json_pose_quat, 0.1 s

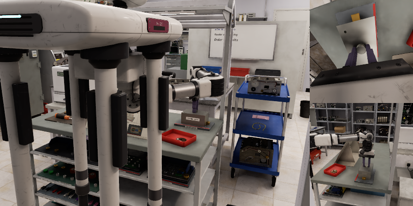R 810 -110 94, 0 -1 -100, -100 2 0, 27. Base. Camera -631 -476 514, 89 38 -25, 40 -92 1
{"arm": {"position": [0.810, -0.110, 0.094], "rotation": [0.003, 0.699, -0.715, 0.003], "gripper": 0.027}, "base": [0.000, 0.000, 0.000]}

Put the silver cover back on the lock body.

{"arm": {"position": [0.810, -0.110, 0.093], "gripper": 0.042}}
